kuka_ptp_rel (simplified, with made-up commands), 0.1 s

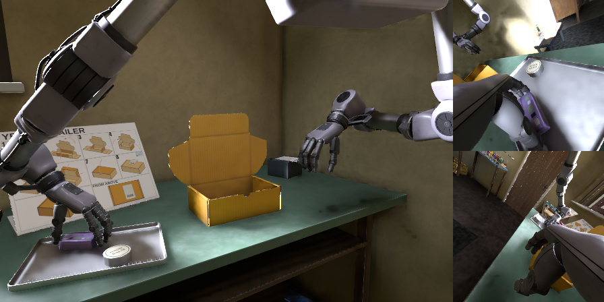R joints -11 13 104 -123 101 83, 261 -122 907, -4 13 -99, -26 96 14, 62, tips 15 8 124, 24 85 125, 5 85 125, -14 85 121, -36 86 110. L joints 6 45 30 -108 91 21, 252 536 792, 0 -1 -100, 31 95 0, 96, tips 15 10 124, 26 -104 125, 5 -105 126, -16 -104 122, -39 -101 104. Torso joints 571. Base. Camera -480 366 1109, 95 -26 -17, -27 -96 -3

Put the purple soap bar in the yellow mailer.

R: GRIP(62.3)
L: GRIP(87.5)
